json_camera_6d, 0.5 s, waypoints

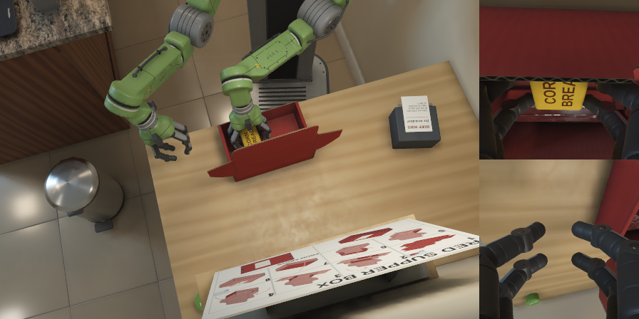R -175 -29 1199, 40 46 79, 88 -42 -20, 25, tips 18 -21 147, 18 20 146, -18 21 147, -18 -21 146. L 37 -60 1288, 18 57 80, 95 -31 1, 51, tips 19 33 147, 18 -34 146, -18 -33 147, -18 33 146. Base. Camera 1253, -8 -29 -95
{"right": {"position": [-0.175, -0.029, 1.199], "rotation": [-0.242, -0.780, 0.577, 0.884, -0.423, -0.202], "gripper": 0.025, "thumb": [0.018, -0.021, 0.147], "index": [0.018, 0.020, 0.146], "middle": [-0.018, 0.021, 0.147], "ring": [-0.018, -0.021, 0.146]}, "left": {"position": [0.037, -0.060, 1.288], "rotation": [-0.250, -0.758, 0.602, 0.952, -0.307, 0.008], "gripper": 0.051, "thumb": [0.019, 0.033, 0.147], "index": [0.018, -0.034, 0.146], "middle": [-0.018, -0.033, 0.147], "ring": [-0.018, 0.033, 0.146]}, "base": [0.000, 0.000, 0.000]}

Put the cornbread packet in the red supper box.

{"right": {"position": [-0.176, -0.029, 1.199], "rotation": [-0.241, -0.780, 0.578, 0.883, -0.423, -0.203], "gripper": 0.025, "thumb": [0.019, -0.021, 0.147], "index": [0.018, 0.020, 0.146], "middle": [-0.018, 0.021, 0.147], "ring": [-0.018, -0.020, 0.147]}, "left": {"position": [0.038, -0.054, 1.301], "rotation": [-0.250, -0.757, 0.603, 0.953, -0.304, 0.013], "gripper": 0.036, "thumb": [0.019, 0.026, 0.145], "index": [0.018, -0.023, 0.145], "middle": [-0.018, -0.023, 0.145], "ring": [-0.018, 0.023, 0.144]}, "base": [0.000, 0.000, 0.000]}
